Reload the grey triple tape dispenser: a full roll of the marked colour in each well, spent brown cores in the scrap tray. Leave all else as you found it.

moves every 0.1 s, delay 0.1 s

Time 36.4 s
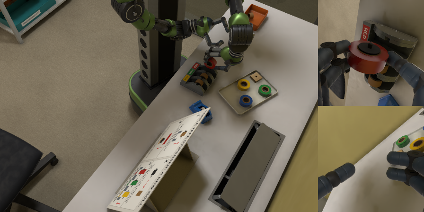C557 R576745499582501443454560434039t500471630i512527630m488527631e471692488 L558755471447578533571562468043t500529645i512465646m488474647e577692544

L500502501t500491498i500516497m500502500
L500511501501500499500
L500522500502500499500i500513498m500501500
L499527500i500512498
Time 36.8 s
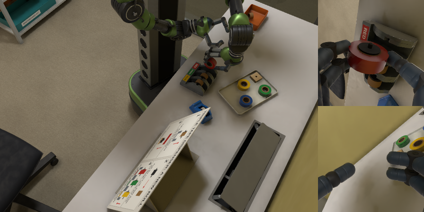C557 R576745499582501443454560434039t500471630i512527630m488527631e471692488 L558756471447578533572562468042t500529645i512465646m488474647e577692544

L499526500t500492498i500511498m500499500
L499521501
L500517501t500493499
L500513501i500514498m500501500
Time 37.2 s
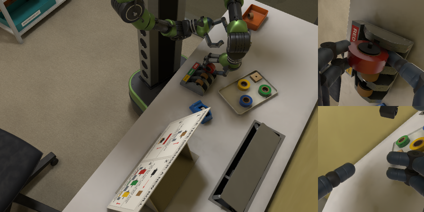C557 R576745499582501443454560434039t500471630i512527630m488527631e471692488 L558764470447578535572563469043t500529645i512464646m488473647e577691541

L500510501t500492498i500515497
L500507501
Li500512498
Lt500493498i500511498
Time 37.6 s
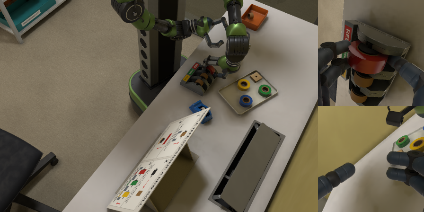C557 R576745499582501443454560434039t500471630i512527630m488527631e471692488 L558768470447578534572562469043t500529645i512465646m488474647e577691540

Lm500500499
hold
Lt500492498i500515497m500501499
Lt500490498i500517497m500503500
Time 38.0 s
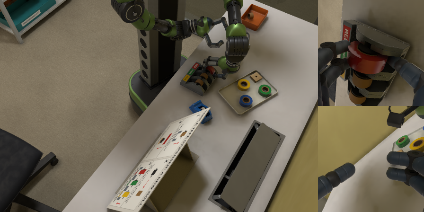C557 R576745499582501443454560434039t500471630i512527630m488527631e471692488 L558768470447578534572562469043t500528645i512464646m488473646e577691540

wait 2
L501499502
Lt500491498i500513498m500501500
Li500512498
Lt500493499m500500499
Li500513498
Lt500492499m500501500
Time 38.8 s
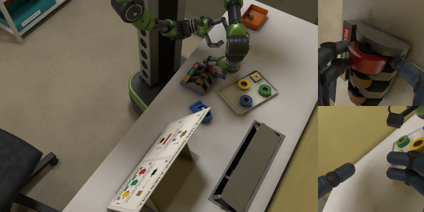C557 R576745499582501443454560434039t500471630i512527630m488527631e471692488 L558768470447578534572562469043t500529645i512464646m488473647e577691540

Lt500491498i500516497m500502500
L500499501t500495499i500508499m500501500
L499498502t500500499i500500501m500500499
Lt500502500i500498500m500498500
L498497503t500503500i500497500m500497500
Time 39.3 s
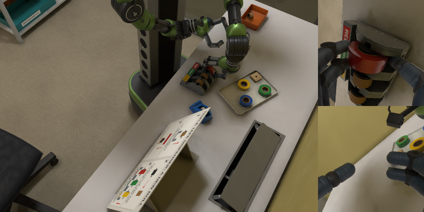C557 R576745499582501443454560434039t500471630i512527630m488527631e471692488 L558768470447578534572562469044t500529645i512464647m488474646e577691540

Lt500504500i500496499m500495500
Lt500509500i500494500m500490500
L502494500t500509500i500497500
L507487497t500509500i500501500
